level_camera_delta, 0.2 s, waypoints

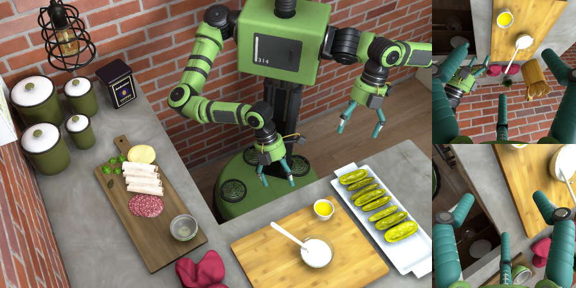R 157 1193 768, 31 87 -38, 54 -49 -68, 86. L 345 1010 810, -22 91 -35, 88 3 -48, 102. Camera 2239, -3 80 61, 100 3 0

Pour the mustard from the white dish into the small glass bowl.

R431493522501513501500 L501573476497493494500
